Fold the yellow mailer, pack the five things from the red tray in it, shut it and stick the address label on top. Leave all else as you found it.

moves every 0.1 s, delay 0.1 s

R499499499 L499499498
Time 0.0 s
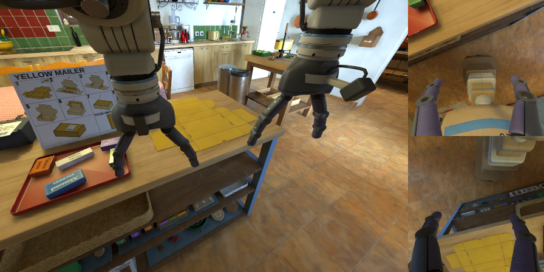C537 R543549315500600500401500483126t500426646i500574647e584483278 L478560305500600500599500517126t500575646i500426647e437490266 E490536

R499496498 L499496498
R499489498e498491500 L499490498e502491499
R499480498e498482500 L499481498e502482499
R499474498e497476499 L499474498e502476498
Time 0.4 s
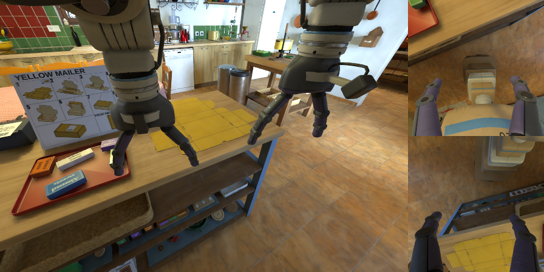C537 R543548315500600500401500483126t500426646i500574647e584484278 L477559304500600500599500517126t500575646i500426647e437491266 E490536

R500471498e495475498 L499471499e505475495
R499473499e495477499 L500473499e505476496
R499475499e496478500 L499475499e503477498
R499478499e497479501 L499478499e501479499
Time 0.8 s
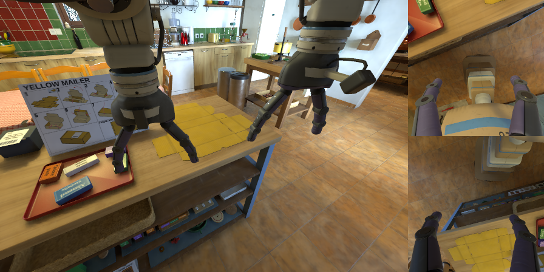C537 R543547317500600500401500483126t500426646i500574647e582482278 L477558306500600500599500517126t500575646i500426647e439489265 E490536

R499480499e499480502 L499480499e501480500
R499485499e502483504 L499486499e499483502
hold
hold
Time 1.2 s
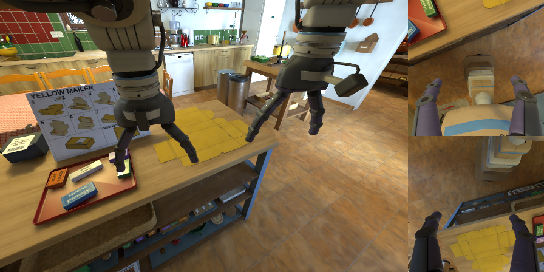C537 R543549318500600500401500483126t500426646i500574647e583483280 L477560307500600500599500517126t500575646i500426647e438489267 E490536

hold
hold
hold
hold
hold
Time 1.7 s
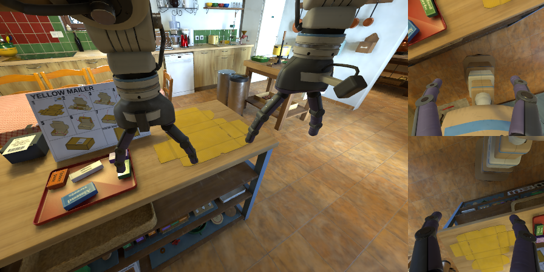C537 R543549318500600500401500483126t500426646i500574647e583483280 L477560307500600500599500517126t500575646i500426647e438489266 E490536

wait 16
R500510504502500500500t500508500i500492500e505504505 L486507500502478499500t500492500i500508500e482499501
R501521508503500501500t500512500i500488500e511508508 L472515502503456498500t500488500i500512500e465499501
R500526510503500502500t500511500i500489500e514511511 L465519503503446497500t500489500i500511500e458505505
R499526510503500503500t500508499i500490499 L465519504503445497500t500492500i500511500e462509506
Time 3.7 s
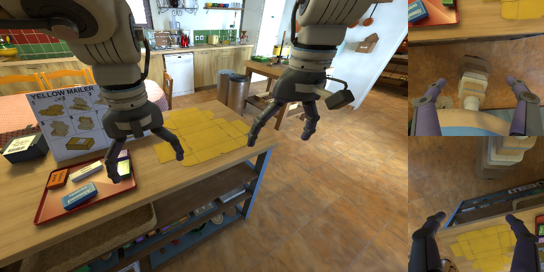C537 R543555320499600502401499483111t500436646i500564647e585484281 L470564308501600503584498553112t500565646i500436647e431489266 E490536

R500526511504500503500t500506500i500489500 L466519504503445496500t500494500i500511500e465510504
R502525510504500502500t500505500i500489500 L467519503503445496500t500495500i500511500
R502525510504500502500t500506500i500488500 L466519503503445495500t500494500i500511500
R501525511504500502500t500507500i500489496 L466520504502445494500t500493499i500511496
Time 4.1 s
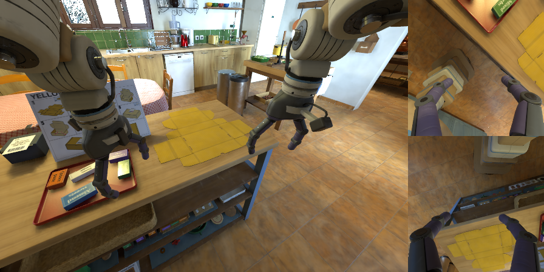C537 R544567326495600507402497483087t500445646i500549647e591491288 L454574311503600509511491599088t500555646i500451647e411495269 E490536

R501525511504500503500t500508500i500489491 L467520504502446494500t500492500i500511492e471513499
R501526510504500503500t500508500i500487485 L466520504502445494500t500492500i500513485e474511496
R502526510504500502500t500508497i500490488 L467518503502445492500t500492497i500511487e472514495
R502525510504500502500t500508493i500496493 L467519503501446491500t500492494i500504494
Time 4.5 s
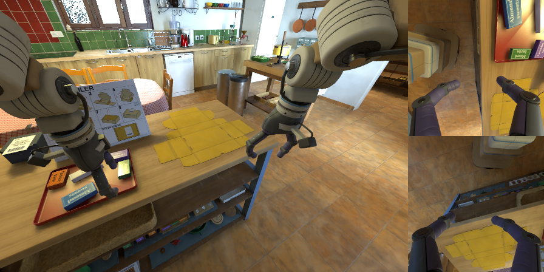C537 R544579331492599512402494483060t500455645i500532633e595497293 L441582313504599514437491577060t500545645i500468633e398501267 E490536

R501525511504500502500t500508490i500498498 L466519504501446491500t500492491i500502498
R501526511504500502500t500511487 L466519504501446490500t500490487
R502525511504500502500t500511495i500493498 L467519504502446490500t500491495i500503498
R502524509504500502500t500498501i500500499 L469518503502449490500t500492500i500514494e478519492
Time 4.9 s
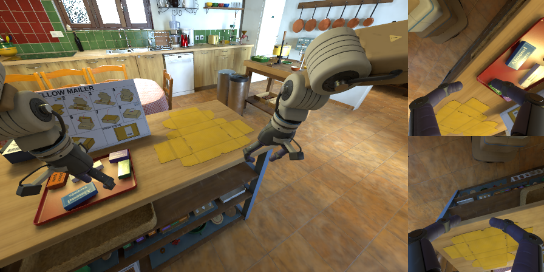C537 R545590336490598517402493482043t500469633i500529631e597504297 L427591315505598519401503512046t500532633i500470631e386511265 E490536

R501515505t500498499i500501500 L480511501501467494500t500503502i500499500
R501505501501500501500t500500496i500503501 Lt500501495i500496501
Rt500505498i500494498 L500499499500498500500
Rt500510499i500484494 Li500497501
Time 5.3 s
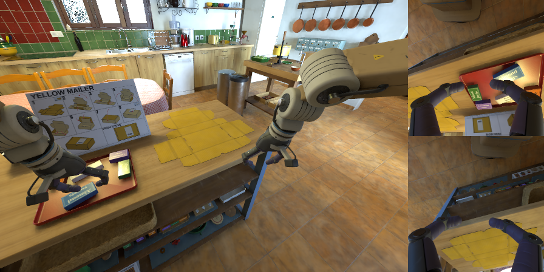C537 R545594338488598519402492482043t500469631i500528630e598507298 L422594316505598521402508482044t500532631i500471630e383513263 E490536

Rt500500499i500501500
Rt500497498i500507502
R500497499i500510503 L501498498
R500497498 L501497498
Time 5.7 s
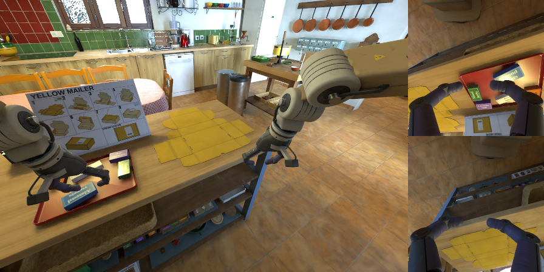C537 R545594338488597519402492482042t500469630i500528630e598507298 L422594316504598521402508482045t500531630i500470631e383513263 E490536

hold
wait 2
E506507
E522526
E538545
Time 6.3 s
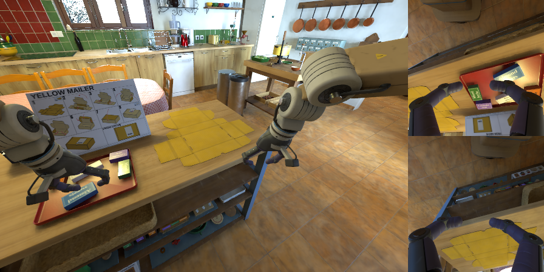C537 R546593337488597519402492483045t500469630i500530630e599506297 L423593317505598521402508484045t500531630i500470631e383513264 E491537

E542549
E530536
hold
hold
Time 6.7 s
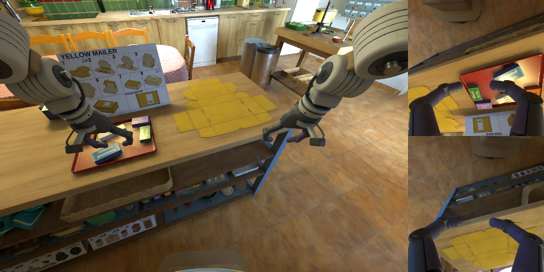C547 R561590331491597520400492497045t500469630i500530630e607503284 L436590328508598520400508498045t500531630i500470631e389509282 E499547

hold
hold
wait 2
B501499500
B503495503
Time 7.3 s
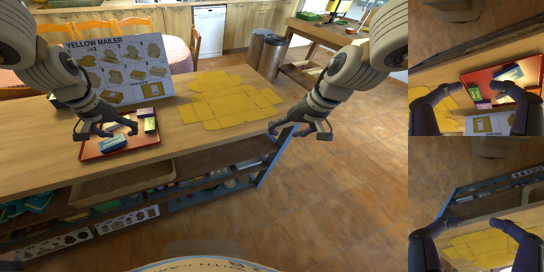C548 R563590331492597521400492499045t500469630i500530630e608503283 L438590330508598520400508499045t500531630i500470631e390509284 E500548

B508487507
B514478511
B519470515
B524463519
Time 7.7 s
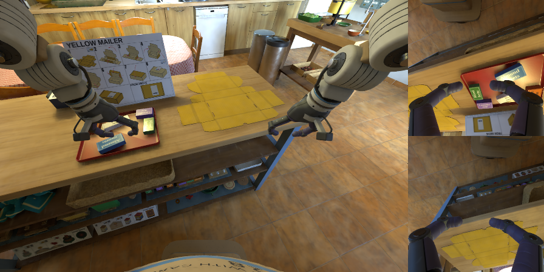C548 R563589331492597521400492499045t500469630i500530630e609503283 L438590330508598520400509500045t500531630i500470631e392509285 E500548

B529456523
B532451526
B535446528
B538443530
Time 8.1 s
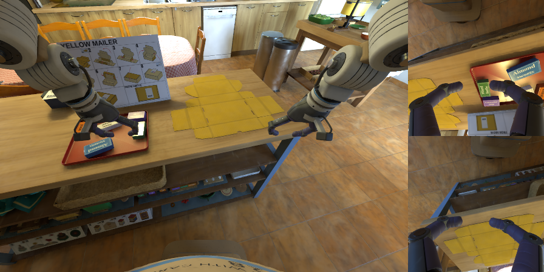C548 R563590331492598521400492499045t500469630i500530630e611503286 L438590330508598520400508499045t500531630i500470631e393509285 E500548

B539441531
B539440531
B539440531
B538442530
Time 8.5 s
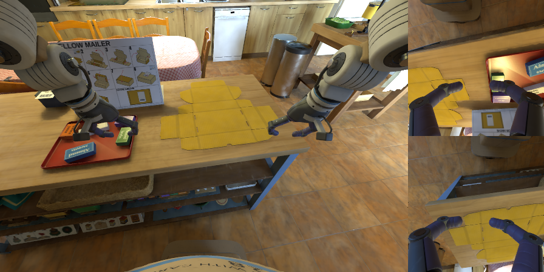C548 R563590331492598521400492499045t500469630i500530630e610503286 L438590330508598520400508500045t500531630i500470631e393509285 E500548

R499498499 B536445529
B534449527
B530455523
B525461519
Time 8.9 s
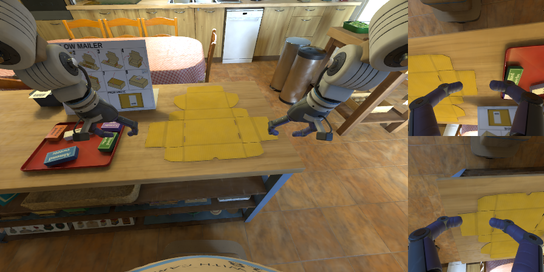C548 R562590331491597520400491499045t500469630i500530630e609503284 L438590330508598520400508499045t500531630i500470631e391509284 E500548

B520468517
B515477512
B510485508
B504493503
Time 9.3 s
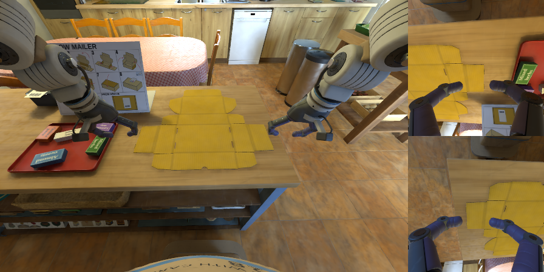C548 R562590330491597521400491499045t500469630i500530630e608502283 L437589329508598520400508499045t500531630i500470631e390509284 E500548

hold
hold
hold
hold
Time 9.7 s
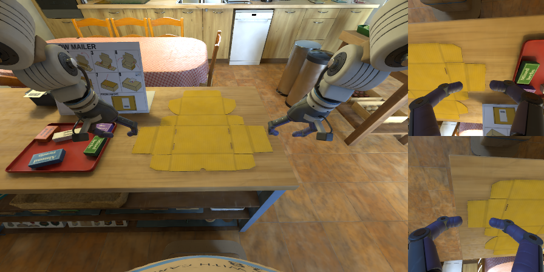C548 R563589331492597521400492499045t500469630i500530630e608503283 L438590330508598520400508500045t500531630i500470631e390509284 E500548

R503510523501500500500 L497510522
R505521545e486524525 L492521544501500500500
R505529555501500500500e481531529 L490529554501499500500
R505532550502500500500e479530526 L491532549
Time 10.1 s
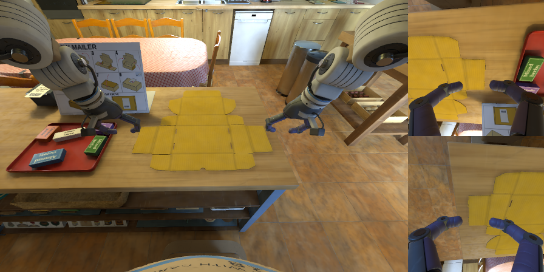C548 R564595343491597521400491499045t500469630i500530630e603510291 L436596342508598520400508499045t500531630i500470631e395514291 E500548

R504540534503500500500e486536522 L494540533502500500500
R502546517e493538517 L496547517
R501547506e496538513 L498547505
R500540501e495528509 L499540500
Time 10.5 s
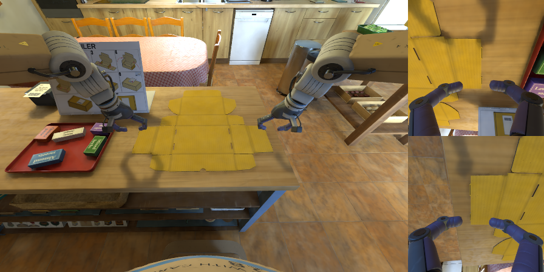C548 R565613355491597522400491499045t500469630i500530630e599524297 L434613354508598520400509499045t500531630i500470631e400525296 E500548

R499526499e497518505 L500525499
R499512498 L501512499
R494502498 L506503498
R489501498t500500501 L512500498t500500501
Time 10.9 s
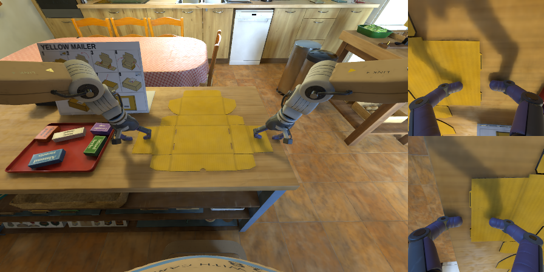C548 R565622356492597523400492499045t500469629i500530630e598528299 L434622354508597521400508499045t500531629i500470631e401530298 E500548

R486501499 L514500499
R486501499 L514500499
R490500498t500501502 L510500499t500499501
R495499498 L505499498
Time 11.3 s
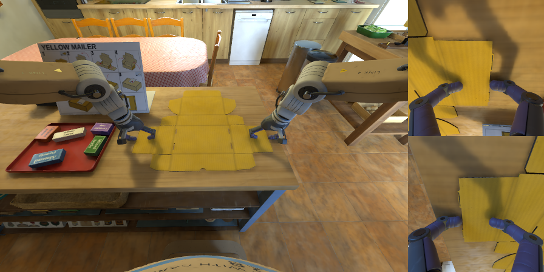C548 R561622356492597523400492499045t500468629i500530630e595529300 L438622354508597522400508499045t500532629i500470631e404530299 E500548

R496498498t500502501i500497500 L503498498t500497501
R497498498t500505499i500494498 L503497499
R497495498t500508498i500491497 L502494499t500495500
R497492496t500504499i500503501 L502492496
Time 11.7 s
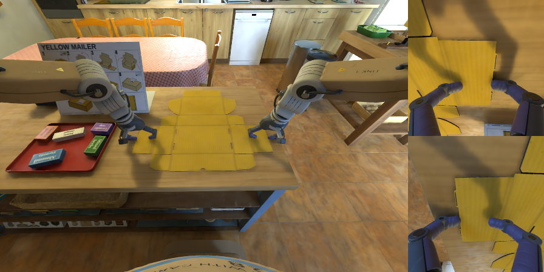C548 R560622355492597523400492499043t500466631i500526629e595528300 L439622354508597521400508499048t500534631i500470631e404529299 E500548

R498491482497500501500 L503491482498500499500t500494499
R499492466494500501500 L504492468496501499500t500493498
R499495458495500501500t500505499 L504495460t500493498e488493493
R499497456 L504497458498501500500t500493497
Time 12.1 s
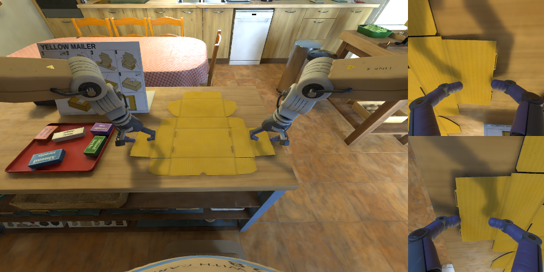C548 R560620349492598520400492500047t500466631i500530631e599526298 L439619348508598519400508499047t500534632i500470631e401528297 E500548

R499498457t500506498e515495491 L503498458t500493497
R499497459t500507498 L503497461t500492497
R497492473t500508497 L504492475t500493497
R495486488t500508497 L505487489t500493497
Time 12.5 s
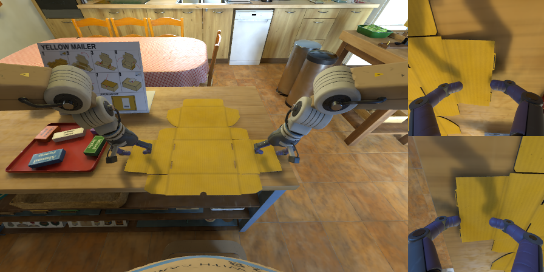C548 R561619331492598518400492500048t500466631i500530631e608523293 L440619330508598518400508500046t500532631i500470631e393525293 E500548

R492482497t500509497 L508482497t500493497
R489479499 L512479499t500492497
R484478499t500509497 L516478499
R480478499t500509497 L520479499
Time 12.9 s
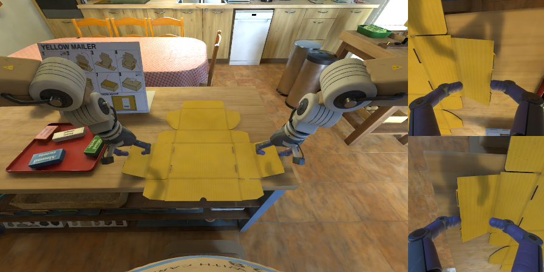C548 R559613329492598518400492500047t500467630i500530631e607520292 L441613329508598517400508500046t500532630i500470631e394522292 E500548

R476481499t500509497 L524481499
R474486499 L525486499t500493499
R473490498t500505500 L526490499t500495500
R478492498t500502501 L522492498t500498501
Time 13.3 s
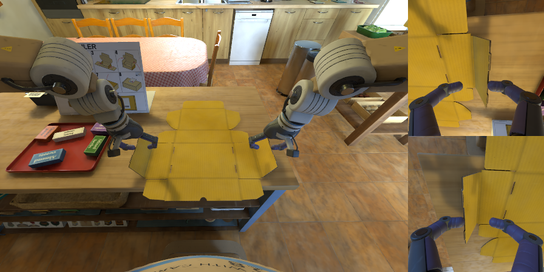C548 R551605330492598518400492500040t500474627i500530631e601516294 L450605330508598517400508500041t500527628i500470631e400517294 E500548

R505487499t500496502e502492496 L496487498t500504502e497491495
R531482499500500500500t500494502e523490485 L470482498t500506502
R533484498t500494502 L467484498t500505501
R519492498 L481492498
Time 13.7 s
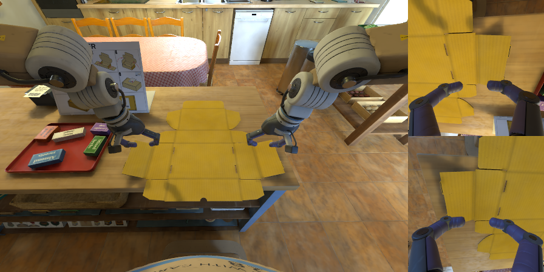C548 R554600330491598518400491500042t500471629i500530631e604512291 L447600329508598517400509500043t500529630i500470631e396514291 E500548

R507497499 L492497500
R502498500 Lt500501500
hold
L500498498
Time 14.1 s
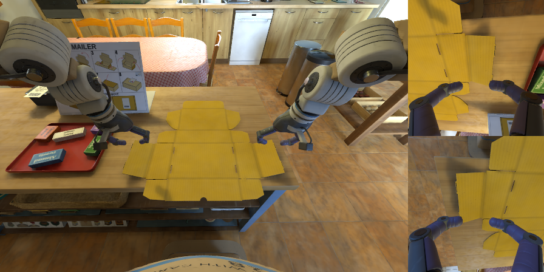C548 R557599330491598517400491500045t500469630i500530631e606512290 L444599330508598517400509500044t500531630i500470631e395514290 E500548

hold
hold
R489500483504483499500 L502500510
R477501468509465498500 L503500522
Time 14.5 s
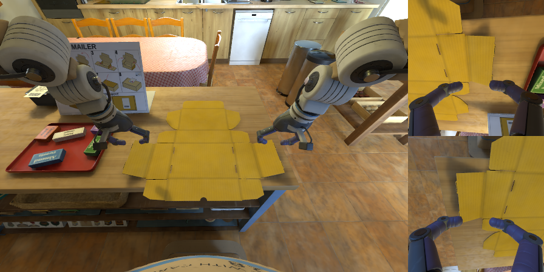C548 R557599329491598518400491498045t500469630i500530631e606512289 L444599330508598517400508500045t500531630i500470631e396514290 E500548

R472501461511457498500 L504500527
R472502460511456498500e499497499 L504500527
R472502461511457498500 L504501527
R471503462511457498500 L504500527
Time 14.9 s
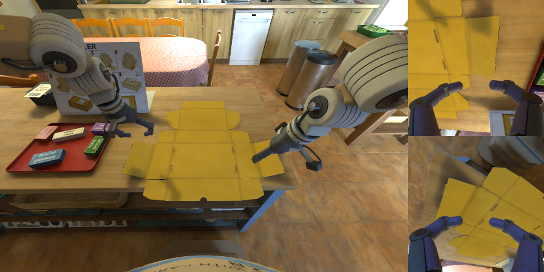C548 R545600314482595525419500441045t500469630i500530631e605510289 L445599341508598516400508500045t500531630i500470631e402515295 E500548

R469505466510456497500 L504501527501500499500
R468509471509457496500 L504501525501499498500
R465514475511457495500e470511519 L504502524502499497500
R463518478513457495500e463516521 L505503522503498496500
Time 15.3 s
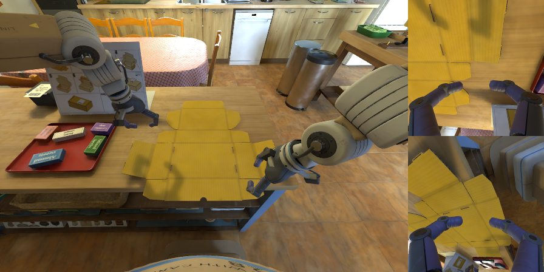C548 R534602302472593524462512408045t500469630i500530631e600512293 L447600351510598516400510499045t500531630i500470631e408517298 E500548

R462520480516458496500e460521520 L505504520503497495500
R463521482518461498500 L505505518503496493500
R468525486519468501500 L505505517504496491500
R474528492517477502500 L506506515504496490500
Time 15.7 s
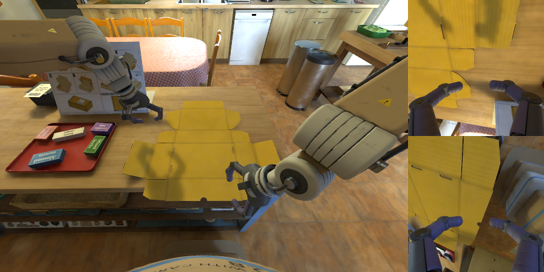C548 R518611294463590525521534408045t500469630i500530631e583519301 L449602360516597520402517496045t500531630i500470631e411521300 E500548

R482528501511488502500 L507507514504495489500
R491525512505496501500 L507508513504494488500
R497515522 L507508512505494487500
R501502528 L507508512505494487500
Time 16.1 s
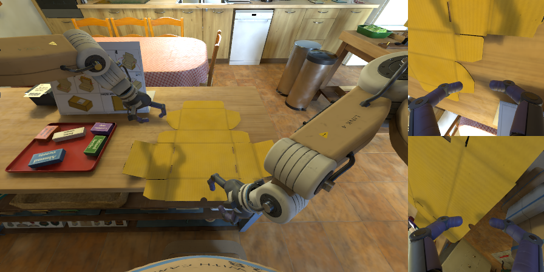C548 R509623296456585530539548422045t500469630i500531631e581539304 L453606368531591527407534489045t500531630i500470631e406529300 E500548

R501478522 L506508512505495487500
R501458512e508459495 L506508511504495487500
R500447506 L506508511504494487500
R500446505 L507508511505494487500
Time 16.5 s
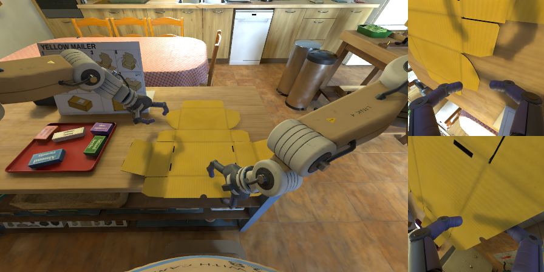C548 R509613304455584530539549422045t500469630i500531631e585526302 L456610373544583535416551485045t500531630i500470631e402538299 E500548

R501445505 L507509512505494487500
R501450505 L509508511504495488500
R501468503 L518503508503496492500
R501487501i500499499 L528500505
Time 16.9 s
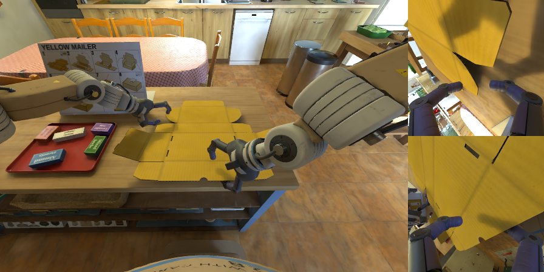C548 R509592306455584531539549422045t500469630i500531631e589512297 L459614379554572543427566482045t500531630i500470631e402546299 E500548

R501497499 L533497503
L532497503e525499509
L520497501
L508498499
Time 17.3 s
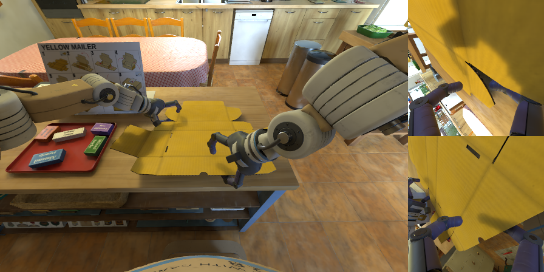C548 R509591306455584530539549422045t500469630i500530630e588511297 L470614381555571544428567482045t500531630i500470631e408547301 E500548

hold
hold
hold
Ri500499500
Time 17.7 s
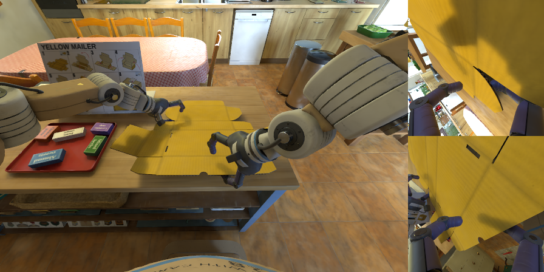C548 R509591306455584530539549422045t500469630i500530630e589511297 L472613381555571544428567482045t500531630i500470631e409546301 E500548

R501499499
hold
R501499499
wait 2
Ri500500501
R501512497
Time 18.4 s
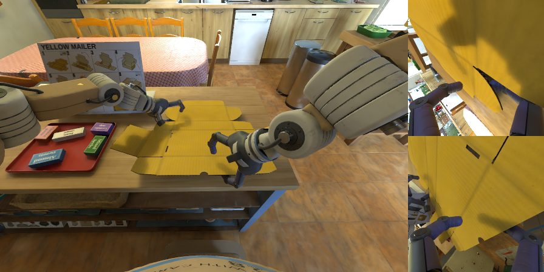C548 R509591307455584530539549422045t500469630i500530630e589511297 L472613381555571544428567482045t500531630i500470631e409546301 E500548

R501536493e492526512
R500554490
R500560489i500500499
R501552483
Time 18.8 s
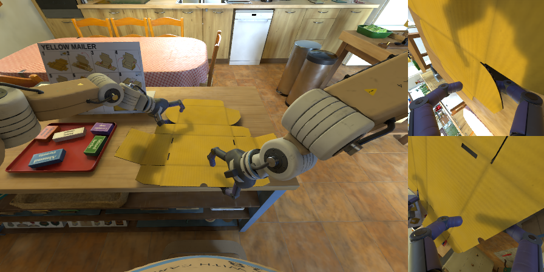C548 R509610304456584530539548421045t500469630i500531631e585526302 L472614381555571544428567482045t500531630i500470631e409546301 E500548

R501540474
R501519472
R500496478
R501479492500502502500
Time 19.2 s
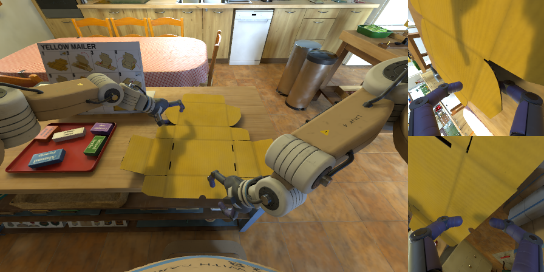C548 R510620294455584530539549422045t500469630i500530631e578535304 L472613381555571544428567482045t500531630i500470631e409546301 E500548

R502471509498506504500
R505476521495513508500e532487494 Lt500499500
R506488525493519513500e542507492
R507497526491523516500
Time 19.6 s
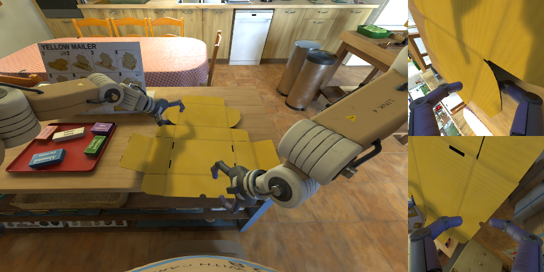C548 R511611300452582533524548415045t500469630i500530631e584529303 L472614381555571544428567482045t500531630i500470631e409546301 E500548

R508501526491524517500
R509502527491525518500
R509502527492526518500
R508502526492525518500
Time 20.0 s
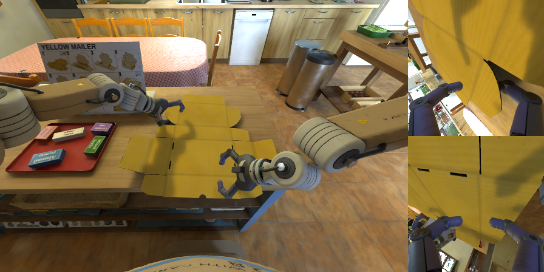C548 R514612313446573541477534409045t500469630i500530631e603542297 L472613381555571544428567482044t500531630i500470631e409546301 E500548

R507502527491525518500
R506504524492523516500
R505507520493520514500e509520491
R504514514496515510500e506522492
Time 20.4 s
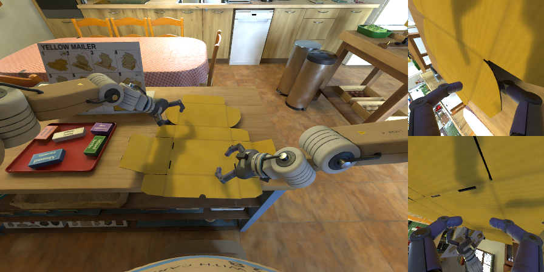C548 R516615324445566551442515420045t500469630i500530631e610551293 L472613381555571544428567482044t500531630i500470631e409546301 E500548

R502522506498507505500e503524492
R501521501500503502500e501521494 L501494495505507502500
R500510499 L502487489513519505500
L502481483520528507500t500500499
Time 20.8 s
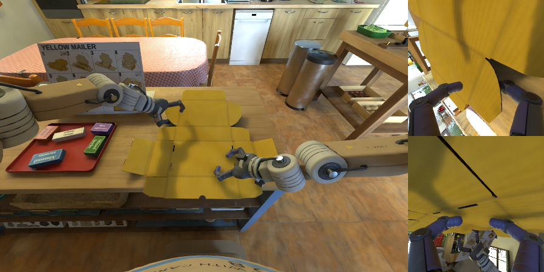C548 R517620326445564554436509424044t500469630i500530628e611558291 L473612379558569543425565495045t500532631i500470631e407545301 E500548

Ri500501503 L502478480522531507500t500499499
R502505499 L501479478522530506500
Ri500502504 L501479477523530506500
Ri500502505 L501480474524529506500t500497499
